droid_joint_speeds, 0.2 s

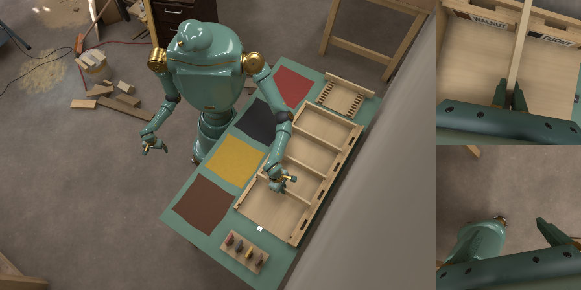R joints 3 -3 18 105 135 125 117, 342 -329 722, 0 0 -100, 0 -100 0, 110. L joints 50 35 -32 72 62 -113 111, 583 431 874, 18 33 -92, 88 -47 1, 11. Torso joints 340. Base. Camera 1109 303 2396, -44 -14 -89, -12 99 -9

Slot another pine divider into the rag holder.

[0.00, 0.00, 0.00, 0.00, 0.00, 0.00, 0.00, 0.00, -0.04, 0.02, 0.01, 0.04, 0.00, 0.01, 0.01, 1.00, 0.000, 0.000, 0.000, 0.00]
